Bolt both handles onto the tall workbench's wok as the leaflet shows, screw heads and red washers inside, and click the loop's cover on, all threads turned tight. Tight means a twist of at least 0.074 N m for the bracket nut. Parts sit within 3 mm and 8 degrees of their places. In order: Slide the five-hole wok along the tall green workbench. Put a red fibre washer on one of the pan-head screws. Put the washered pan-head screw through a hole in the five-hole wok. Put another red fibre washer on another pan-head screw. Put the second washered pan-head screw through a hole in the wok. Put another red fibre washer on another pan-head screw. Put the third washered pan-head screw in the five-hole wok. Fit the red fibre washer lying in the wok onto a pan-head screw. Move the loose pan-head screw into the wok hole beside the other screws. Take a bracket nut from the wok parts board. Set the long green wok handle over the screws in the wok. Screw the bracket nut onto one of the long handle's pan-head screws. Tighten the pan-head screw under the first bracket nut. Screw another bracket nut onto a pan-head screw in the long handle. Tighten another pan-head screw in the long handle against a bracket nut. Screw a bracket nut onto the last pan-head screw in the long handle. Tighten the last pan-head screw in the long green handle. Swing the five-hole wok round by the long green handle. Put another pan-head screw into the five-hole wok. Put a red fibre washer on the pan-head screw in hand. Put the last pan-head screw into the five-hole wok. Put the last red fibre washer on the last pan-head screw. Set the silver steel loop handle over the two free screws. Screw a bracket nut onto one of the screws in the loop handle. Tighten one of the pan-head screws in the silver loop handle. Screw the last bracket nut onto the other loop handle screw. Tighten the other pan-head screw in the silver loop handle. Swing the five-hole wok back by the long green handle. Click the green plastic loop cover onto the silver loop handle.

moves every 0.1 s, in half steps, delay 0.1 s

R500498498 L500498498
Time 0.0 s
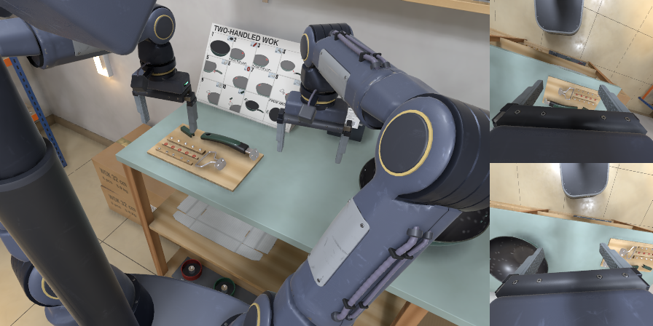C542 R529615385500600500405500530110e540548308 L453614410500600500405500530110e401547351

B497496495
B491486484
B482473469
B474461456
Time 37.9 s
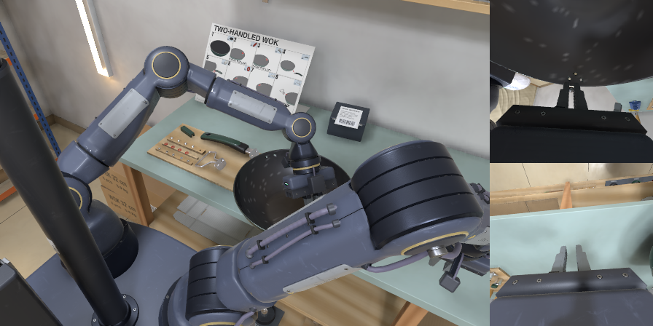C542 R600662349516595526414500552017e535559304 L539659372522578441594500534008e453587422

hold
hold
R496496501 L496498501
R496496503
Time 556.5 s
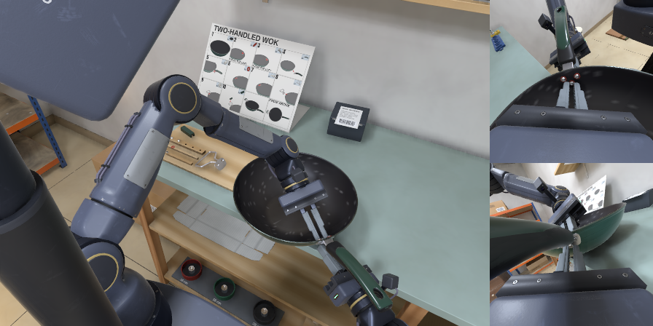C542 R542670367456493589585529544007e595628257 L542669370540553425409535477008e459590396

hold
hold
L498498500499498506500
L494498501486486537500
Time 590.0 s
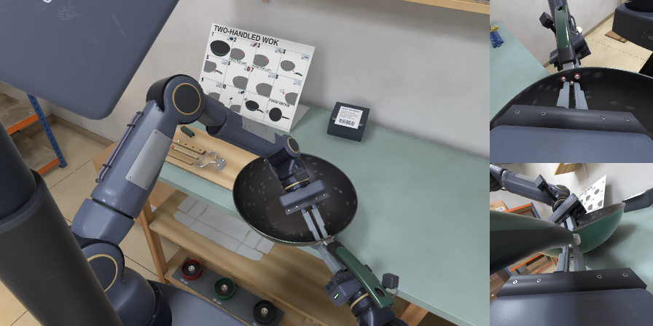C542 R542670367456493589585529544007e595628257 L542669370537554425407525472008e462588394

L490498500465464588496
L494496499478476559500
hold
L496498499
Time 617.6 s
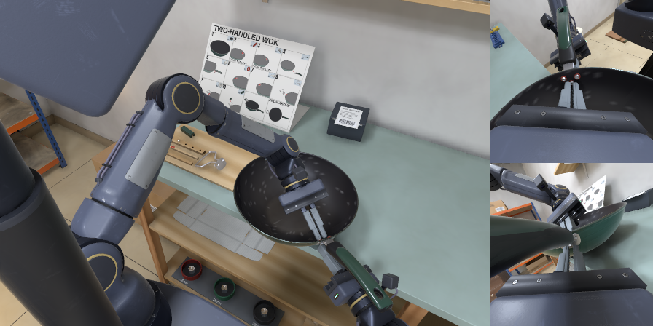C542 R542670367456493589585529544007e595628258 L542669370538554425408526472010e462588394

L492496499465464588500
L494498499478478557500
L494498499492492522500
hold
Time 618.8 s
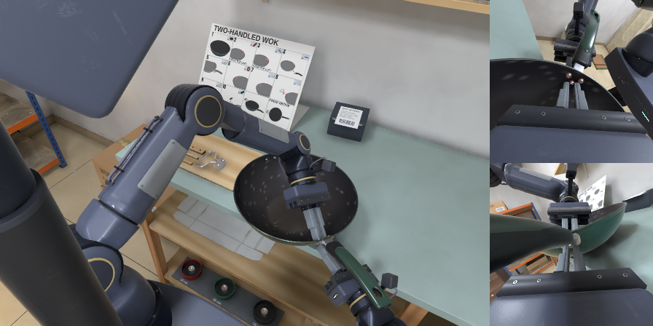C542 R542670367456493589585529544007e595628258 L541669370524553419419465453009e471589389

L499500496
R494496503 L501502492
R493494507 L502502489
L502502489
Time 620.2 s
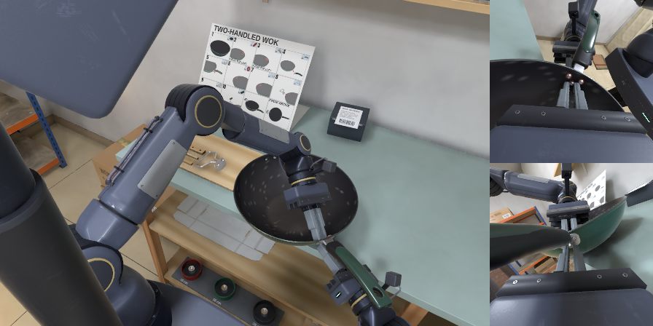C542 R542670367452491587578541547007e596626260 L541669370524554419419465453008e471589389

R491492508492492522500
R493494507497498509500 L500502490501502496500
R493494507506504489500 L502502489507508481500
R495494507511510474500 L502504489514514465500
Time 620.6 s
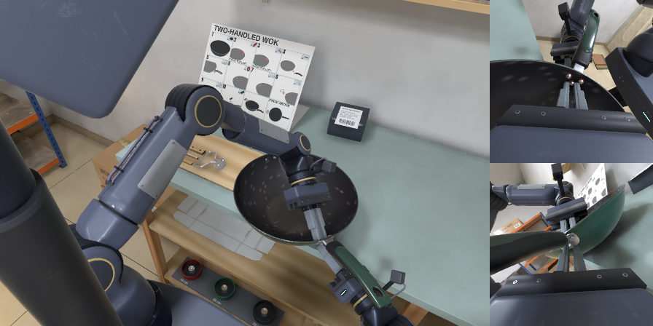C542 R541670367449489586570552548007e596623264 L541669370525554419418467453008e471589389

R495496507514514465500 L504504491518518454500
R495494507514514465500 L504504491519520456500
R493494507510508476500 L502504489513514469500
R491492508503502493500
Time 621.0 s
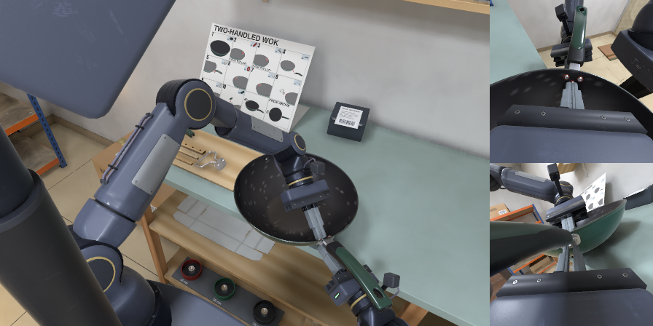C542 R542670367455493589584531545007e595627259 L542668371531555423408498461000e467588391

R491494508499498506500 L501506486
hold
hold
R498498500500500500500 L498498498500500500500
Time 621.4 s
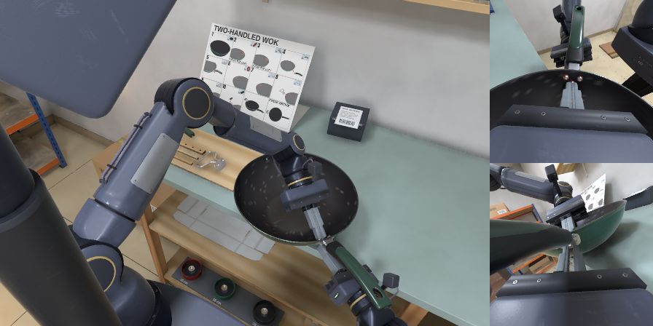C542 R542670367455492589583532545007e595627259 L542668370532555423408500462000e466588391

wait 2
L498500498
hold
L498500498500500500513
R496498499491492520500
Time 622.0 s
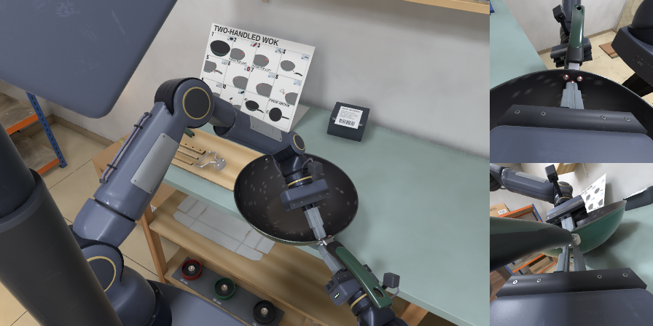C542 R542670367455492589583532545007e595627259 L542668371532555423408500462000e466588391

R493498497483482544500 L498500498500500502500
R493496497485484541500 L495500497489488528500
L491500496475476563496
L491500496476478559500
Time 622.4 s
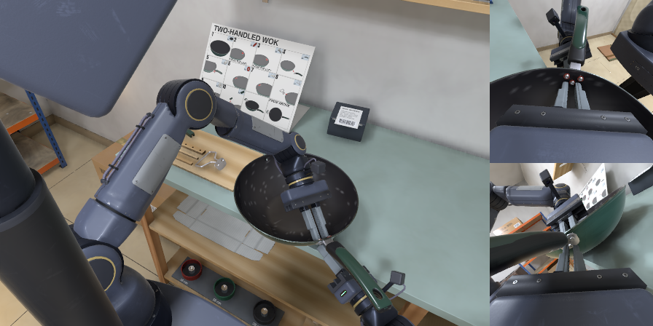C542 R541670367449489585570553548007e596623264 L542669370529555422411486457013e467588391

hold
hold
L498498500500500500500
hold
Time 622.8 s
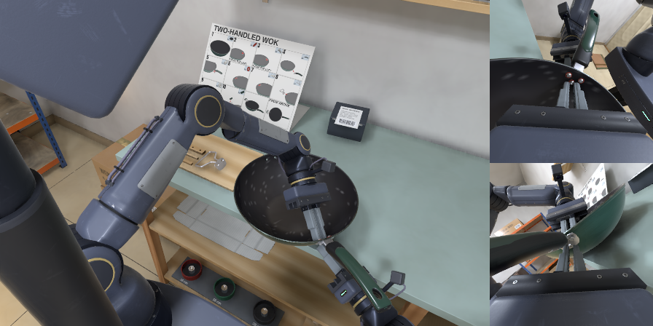C542 R541670367449489585569554548007e596623265 L541669370524554419419465453008e471589389

hold
hold
hold
hold
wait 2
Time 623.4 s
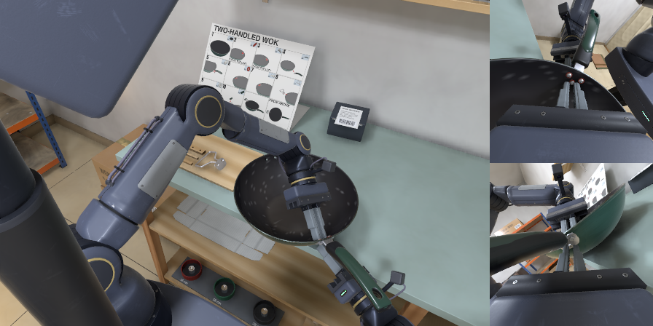C542 R541670367449489585569554548007e596623264 L541669370524554419419465453008e471590389

L497500496
L499500494
R496496503 L501502492
R495496507 L502502489
L502504487
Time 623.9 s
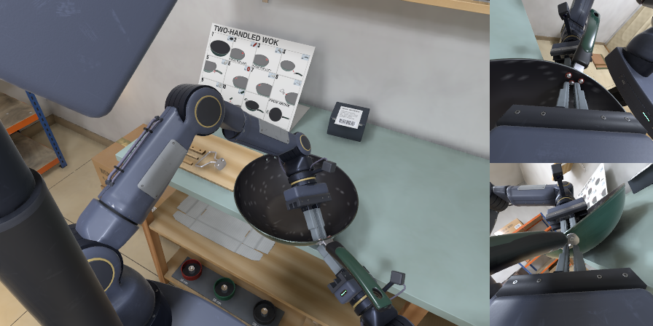C542 R541670367449489585569554548007e596623264 L541669370524554419419465453009e471589389

hold
R493494507 L500504490500500500495
L500502490500500500495
L500502490500500500495
hold
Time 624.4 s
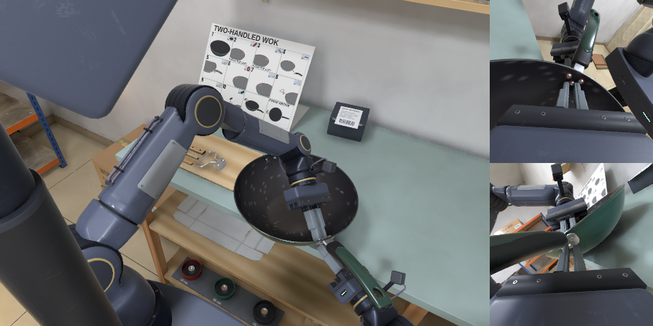C542 R541670367449489585569554548007e596623265 L541669370524554419419465453009e471589389

hold
hold
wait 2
R495496507506504487500 L502504489507508481500
R496496509511510472500 L503504491516516463500
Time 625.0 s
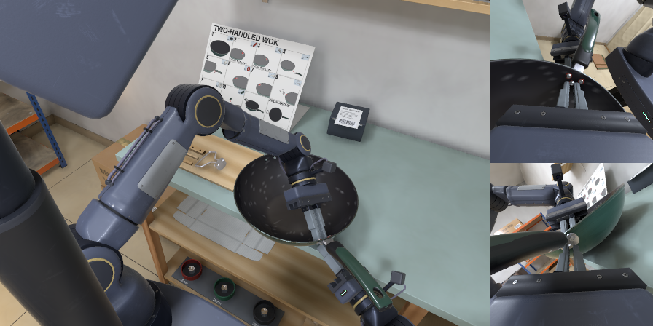C542 R541670367449489585569554548007e596623265 L541669370524554419419465453008e471589389

R496496509514514463500 L503504491520520452500
R495496507514514465500 L502504489518520454500
R493496507510508476500 L502504489511512472500
R493496505503502491500 L500502490504506489500
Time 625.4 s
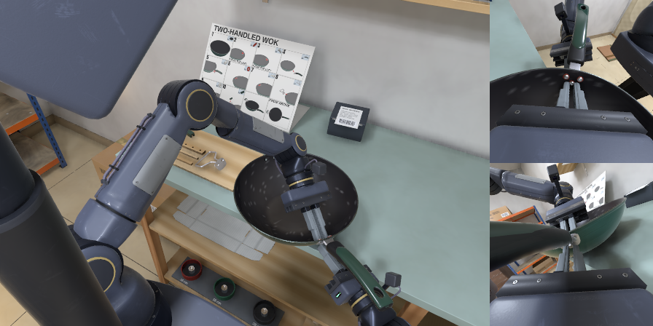C542 R542670367455492589583533545007e595626260 L542669370531555422408495460008e467588391

R491494506496494511500 L500502490502502498500
R491494506491490528500
R491494506488486535500
R491494506488486535500
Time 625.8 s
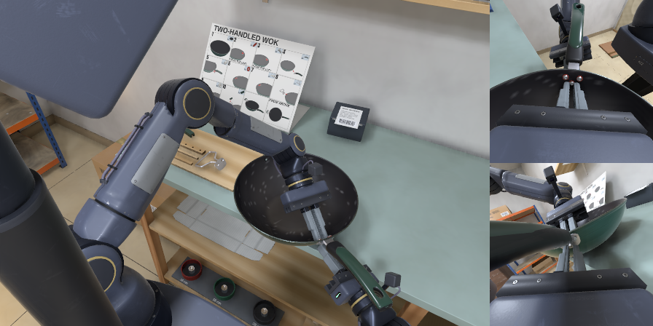C542 R542670367453492588580538546007e596625261 L542669370532555423408500462008e466588391

R491494506492490522500
L500502490501502496500
R493496507504504487500 L502502489507508481500
R495496507509512472500 L502502489514516465500
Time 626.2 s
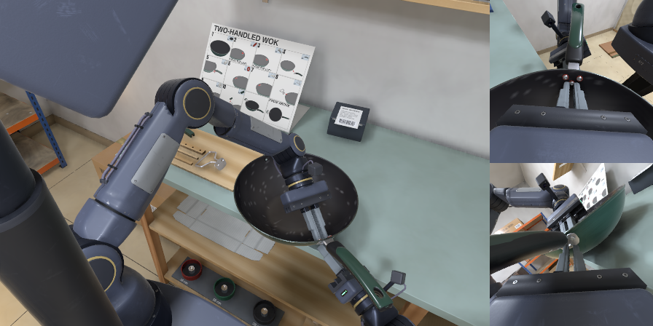C542 R541670367449489585569553549007e596623265 L542669370532555423407501462008e466588391

R495496507514514465500 L504502489518520454500
R495496507514512465500 L502502489519518456500
R493496507510508476500 L502502489513512469500
R493496507503504491500
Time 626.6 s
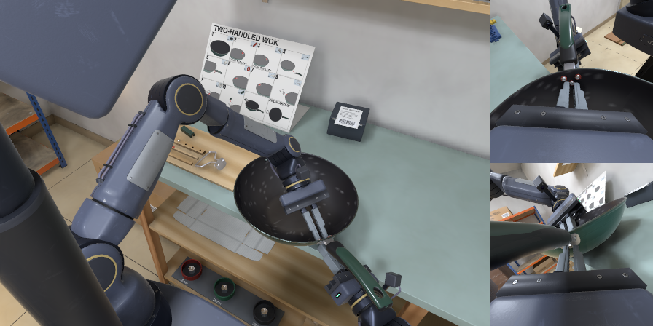C542 R542670367454492589582534545007e595626260 L542669370539554425408529474008e462588394

R491494506496496513500
R491494506491488528500
R491494506488484535500
R491494506488486533500
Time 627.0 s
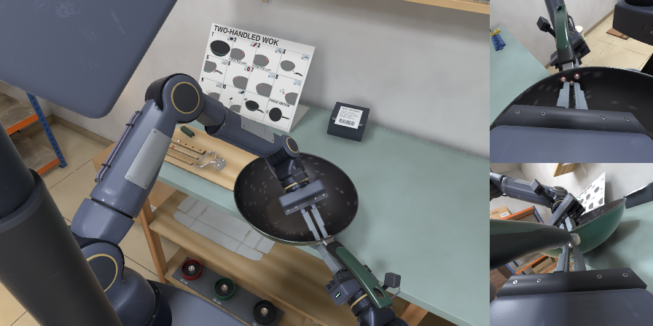C542 R542670367453491588580539546007e596625261 L543669370540554426409535477008e461588395

R491494506492492522500
R493494505496496511500
hold
hold
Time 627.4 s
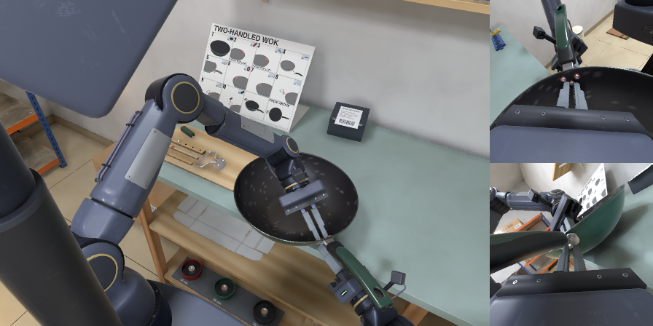C542 R542670367449489585569554548007e596623265 L543669370540554426409535477008e461588395

R494496503 L500502488500502500510
R496498499 L500502490497500507506
L495502495484486537500
L490500500472472570500
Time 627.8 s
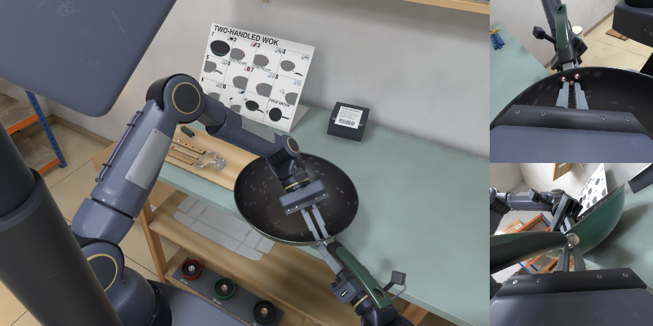C542 R541670367449489585569554548007e596623265 L543669370539554425408532475017e461588395

L488496502463464590492
L490496500465466588500
L494498499478478557500
L496498499492490524500
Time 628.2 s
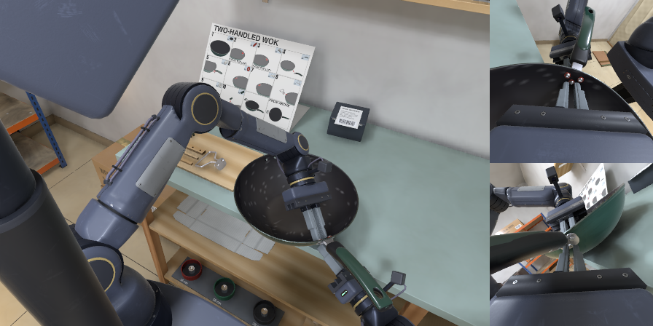C542 R541670367449489585569554548007e596623265 L541669370525554419417469454010e470589390

hold
L498498498500500500500
hold
hold
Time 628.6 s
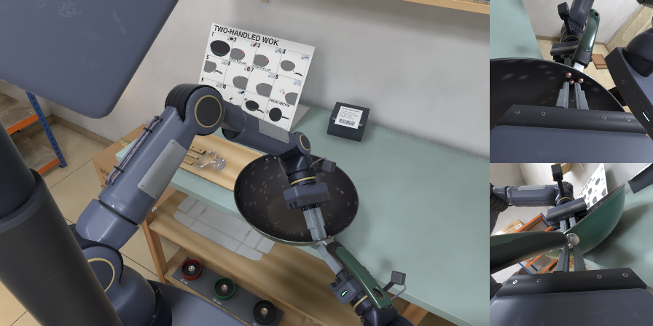C542 R541670367449489585569554548007e596623265 L541669370524554419419465453010e471589389

hold
L500500498
R494496503 L501502494
R493496507 L502502489
hold
L500502490500500500490
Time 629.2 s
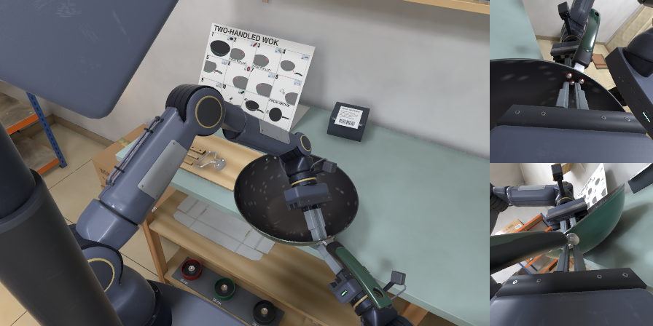C542 R541670367449489585569554548007e596623265 L541669370524554419419465453010e472590389

R493494507
hold
hold
hold
hold
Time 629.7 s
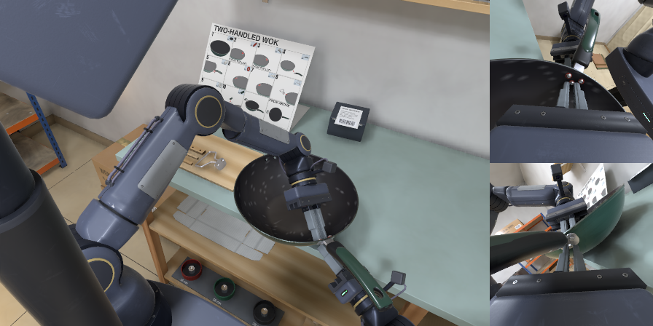C542 R541670367449489585569554548007e596623265 L541669370524554419419465453008e471589389

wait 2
R493496507505506485500e499512492 L503502491507508481500
R496496509511510470500e496522478 L503504491515516461500
R496496509514514463500e495528472 L503504491518520452500
R493496507514512465500 L503502491519518456500
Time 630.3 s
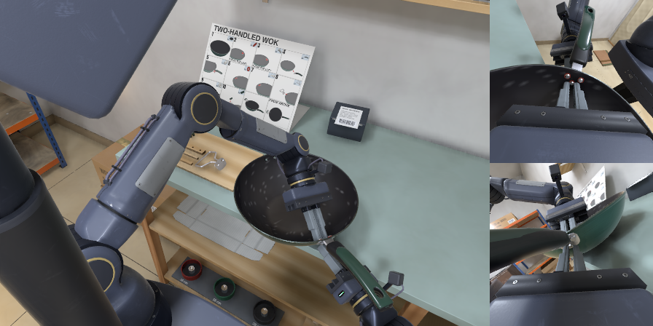C542 R542670367452492587578542547007e596624262 L542669370528555421412482456008e470589390

R493496507510508478500 L502502489511512472500
R493494505503502493500
R491494506496494513500
R491494506490488526500
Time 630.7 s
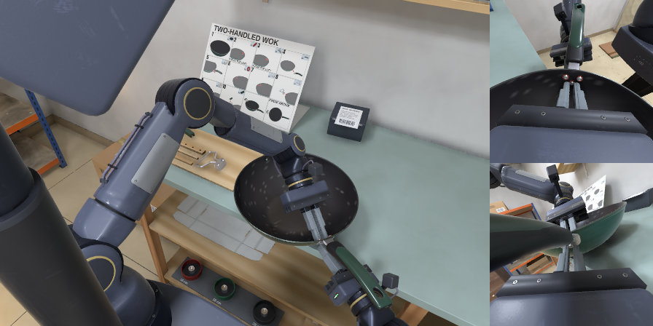C542 R542670367455493589584531545007e595627258 L542669370532555423408500462008e467588391

R491494506488486535500
R491494506486486535500
R491494506490492524500
R493494507497498507500 L500502490501502496500
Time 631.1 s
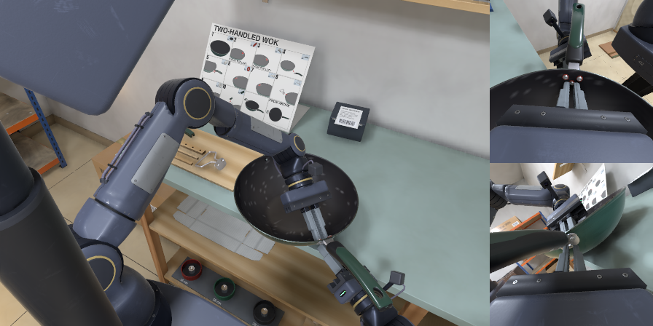C542 R541670367449489585570552548007e596623264 L542669370532555423408500462008e467588391

R493494507506504487500 L502502489509508480500
R495496507511510472500 L502502489516516463500
R495496507514514465500 L504502491518520454500
R495496507514514465500 L504502489518520454500
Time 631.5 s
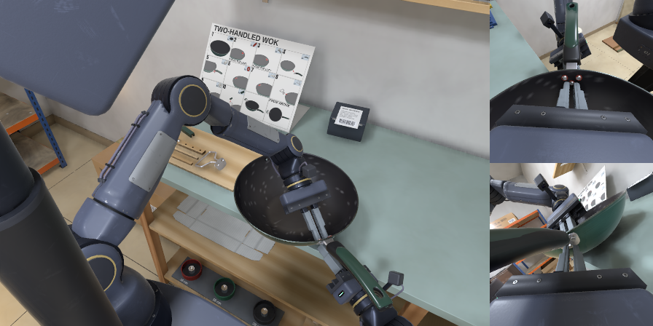C542 R542670367452491587578542547007e596624263 L542669370536555425407518468008e464587392

R493496507508508478500 L502502489511512470500
R493494505503502493500 L502502489506506487500
R491494506496494513500
R491494506490488526500
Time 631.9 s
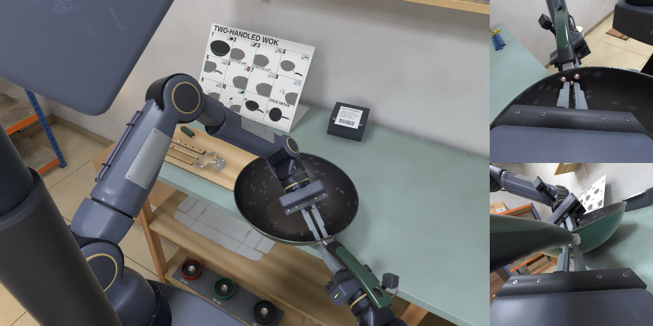C542 R542670367455493589584531545007e595627259 L543669370540554426409535477008e461588395

R491494506488486535500
R491494506488486535500
R491494506492490524500
R493494505496496509500
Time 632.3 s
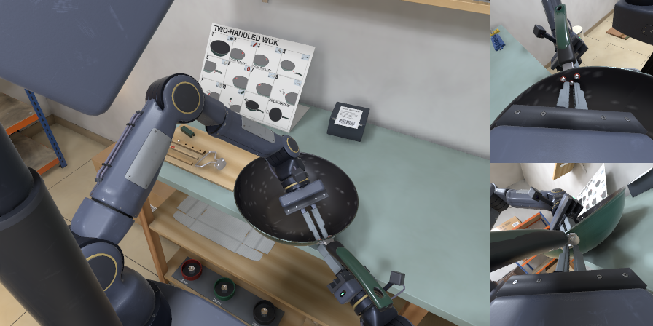C542 R542670367449489585570552549007e596623264 L543669370540554426409535477008e461588395

hold
hold
R494496503 L500502490500500500510
R496498499 L500502490497498507506
L495500495484486537500
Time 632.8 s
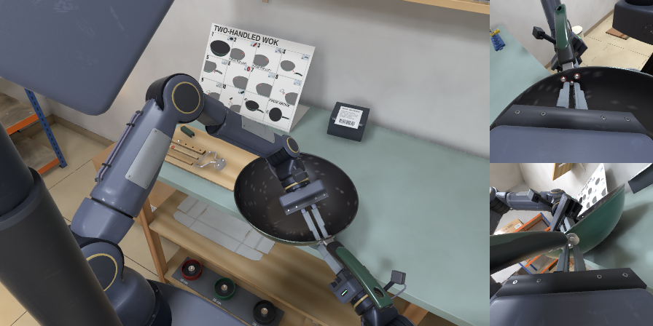C542 R542670367449489585569554548007e596623265 L543669370540554426409535477008e461588395

L490498500472472570500
L490498502463464590500
L492498499465466588496
L493498497478478557500
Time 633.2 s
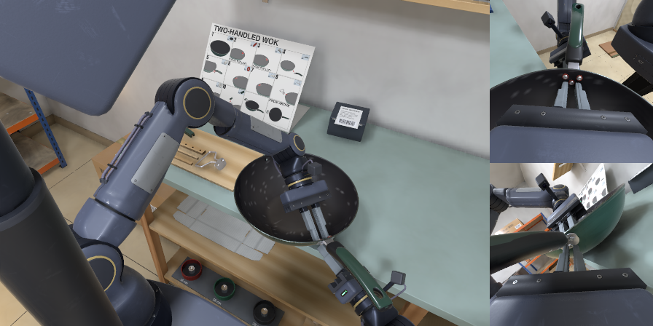C542 R541670367449489585569554548007e596623265 L542669370530555422409492459014e468588391

L496498499492490524500
L496498501
hold
hold
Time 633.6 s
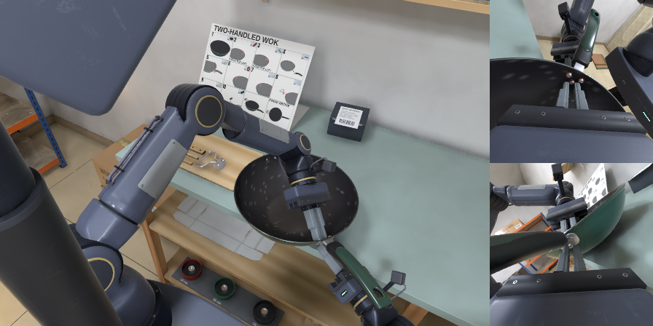C542 R541670367449489585569554548007e596623265 L541669370524554419419465453009e471589389

L497500496
hold
R494496503 L501500492
R493494507 L502502489
hold
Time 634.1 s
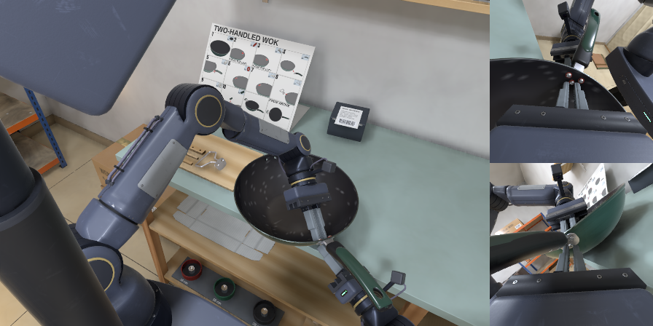C542 R541670367449489585569554548007e596623265 L541669370524554419419465453010e471589389

L500502490498500500490
hold
hold
hold
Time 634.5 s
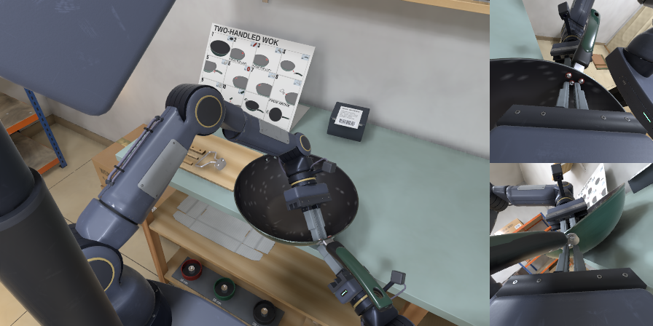C542 R541670367449489585569554548007e596623265 L541669370524554419419465453009e472589389

hold
hold
R493496507506506487500 L502502489509508480500
R496496509511512472500 L504502491516516463500
R496496509514514463500 L504504491520520452500
